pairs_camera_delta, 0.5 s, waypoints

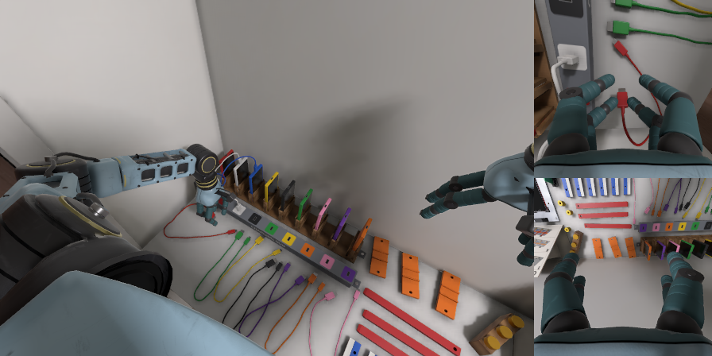R 319 71 386, 0 63 78, -82 -44 36, 112, tips 19 -66 131, 19 66 131, -19 66 131, -19 -66 131. L -165 114 810, 3 74 67, -47 61 -64, 30, tips 19 28 131, 19 -18 131, -19 -15 131, -19 14 132. Base. Camera 772, 0 -63 -78

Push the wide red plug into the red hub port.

R: position x=+0 y=+0 z=+0 rotation rx=+0.1 ry=+0.0 rz=+0.0 | L: position x=+29 y=-44 z=+35 rotation rx=+16.1 ry=-13.8 rz=+17.4 grip=-1 index index_x=+0 index_y=+1 index_z=+0 middle middle_x=+0 middle_y=+12 middle_z=-5 ring ring_x=+0 ring_y=-12 ring_z=-5
